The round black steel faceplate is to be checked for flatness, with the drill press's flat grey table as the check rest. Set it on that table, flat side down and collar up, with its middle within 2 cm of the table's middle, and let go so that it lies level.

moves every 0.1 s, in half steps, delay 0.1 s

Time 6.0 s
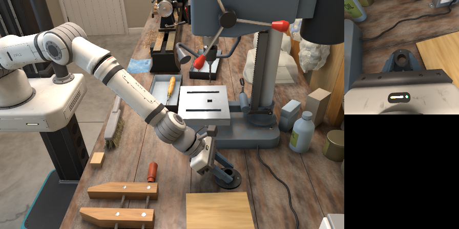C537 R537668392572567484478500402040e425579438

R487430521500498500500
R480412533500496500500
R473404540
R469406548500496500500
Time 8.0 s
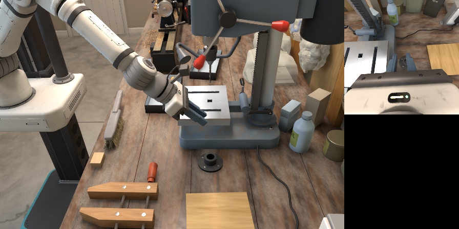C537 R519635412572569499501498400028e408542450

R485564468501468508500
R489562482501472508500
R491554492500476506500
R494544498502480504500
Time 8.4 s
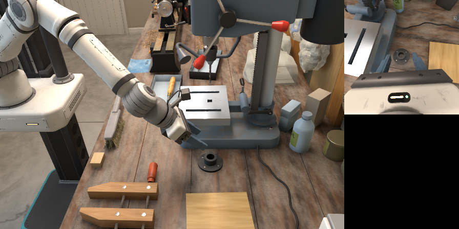C537 R516647406567573514522499402063e411552440

R494532500502486504500
R497522500500492503500
R499510502500496500500
hold
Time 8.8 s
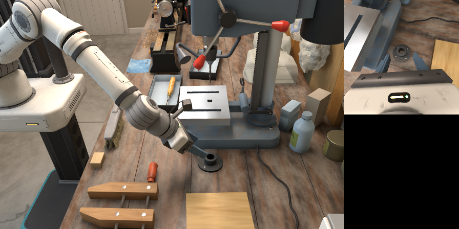C537 R516654406564574520531500405064e413558436

hold
R507514504
R516530506
R526548509
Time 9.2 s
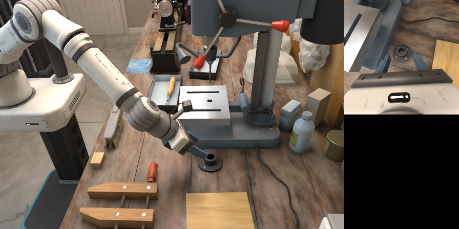C537 R516655407564574521531500405064e414559436

R531554511
R532550512
R531540511499500502492
R525526508
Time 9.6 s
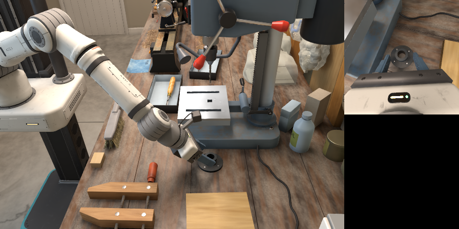C537 R523665409564574521531500405064e419568436

R516516506500500500500
R507506504
hold
hold
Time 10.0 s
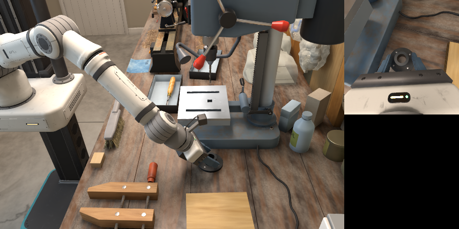C537 R526669410563575521531500405056e421573436

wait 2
R500500500500500500460
R500500500500500500460
R500500500500500500460
R500500500500500500460
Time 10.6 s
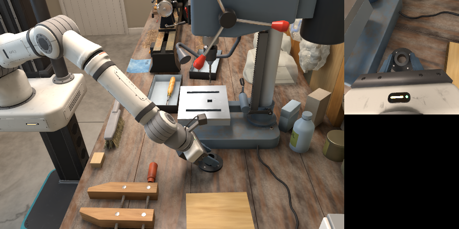C537 R526669410563575521531500405043e421573436

R500500500500500500460
hold
R500490500
R500474497500504500500
R497446495500508500500
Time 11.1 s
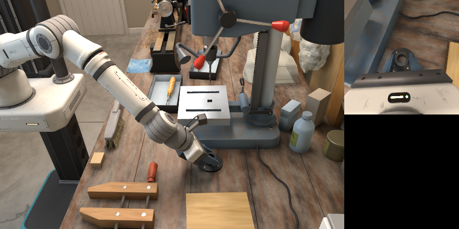C537 R526668410563575521531500405040e421573436

R491420492498512499500
R485398493498516499500
R480388496500522500500
R477388512500524500500
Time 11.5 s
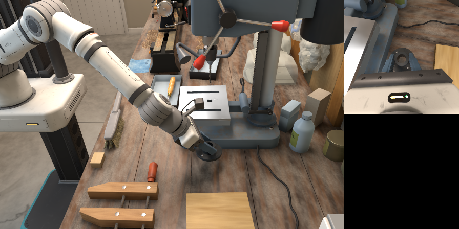C537 R524652408565575514521500402040e417562439

R477394530500522500500
R478410555500518500500
R482432579500516500500
R489462599500512500500
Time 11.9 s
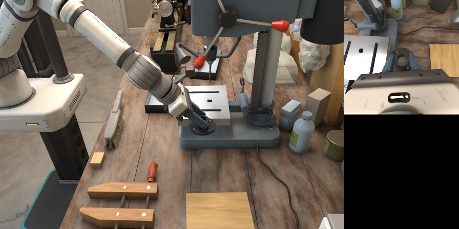C537 R519632416566575504507500400040e409544448

R498486609500508500500
R508506607
R514516602
R519518588
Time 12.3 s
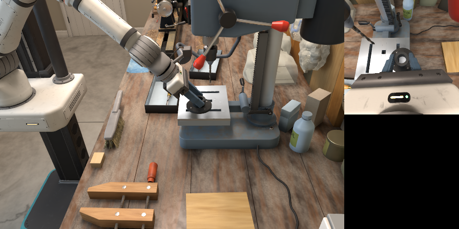C537 R519631437566575501501500400040e406536460

R521516571500496500500
R519510551500494500500
R514506536501494498500
R509504523
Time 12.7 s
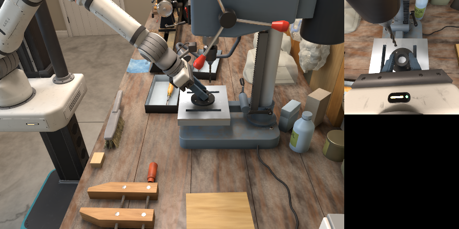C537 R524634450566575503504500400040e410537466

hold
hold
hold
hold
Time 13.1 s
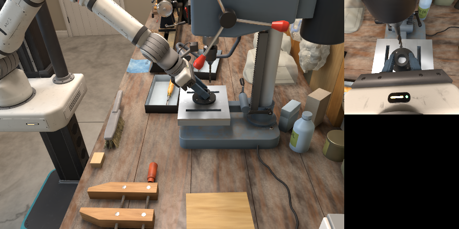C537 R524635453567575504505500400040e411538467

hold
R498496499
R498494499
hold
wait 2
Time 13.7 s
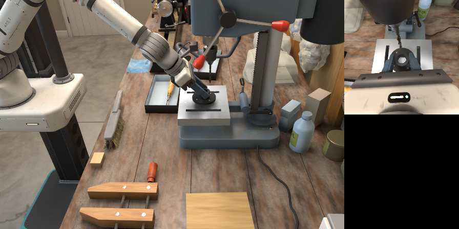C537 R524634452567574504505500400040e410538467

hold
R499500502
R499504502
R497506500
R497506500
R497506500
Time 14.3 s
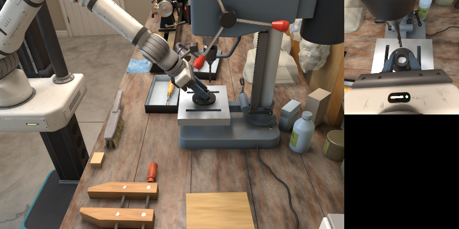C537 R524636453567575504505500400040e411538467

R497506500
R498504499
R498504499
R500506500
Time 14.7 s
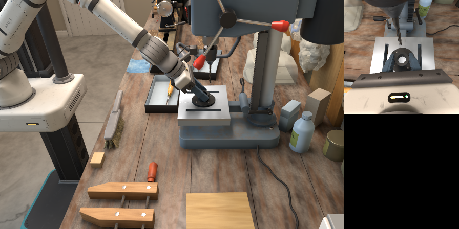C537 R524637452567574504505501400040e411539467

R500498500
hold
hold
hold
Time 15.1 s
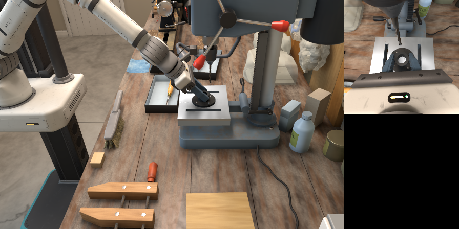C537 R524637452567574504505500400040e411539467

hold
hold
R499500502500500500512
hold
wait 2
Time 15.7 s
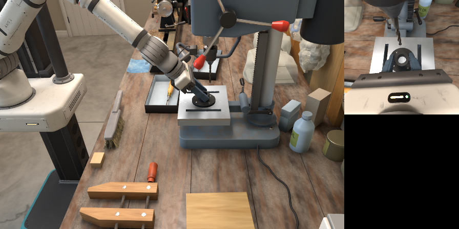C537 R524637452567574504505500400045e411539467

R498500499499500502517
R490492499
R480482499500500500500
R459470499
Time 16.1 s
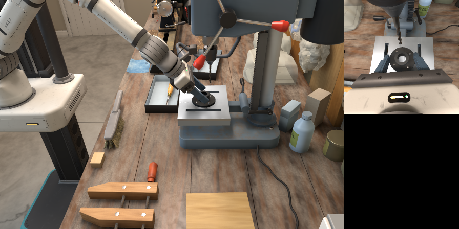C537 R523636453566575503505500400066e411539467

R440464496
R422458496
R409458495
R407462494
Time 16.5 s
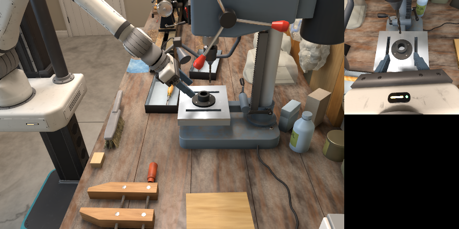C537 R510629452567574503505500400066e402530468

R416468493
R435476496
R454484498
R474492499
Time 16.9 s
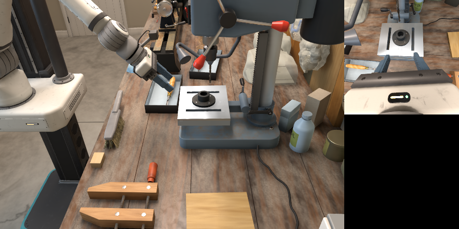C537 R495623451567574503505500400066e388520469

hold
hold
hold
hold
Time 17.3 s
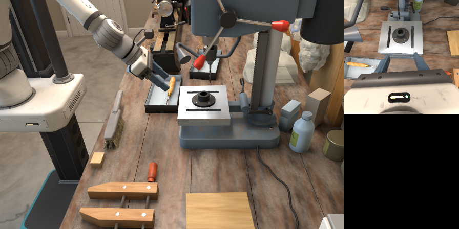C537 R493622451566575503505500400066e385519470

hold
hold
hold
hold
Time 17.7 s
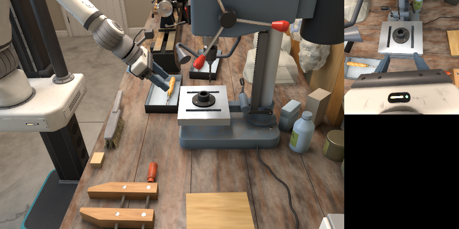C537 R493622451566575503505500400066e385519470

hold
hold
hold
hold
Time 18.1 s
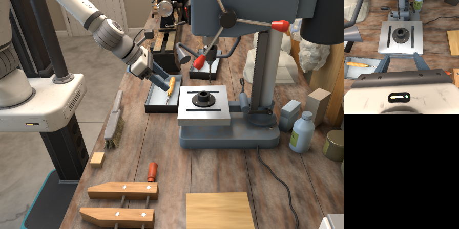C537 R493622451566575503505500400066e385519470

done
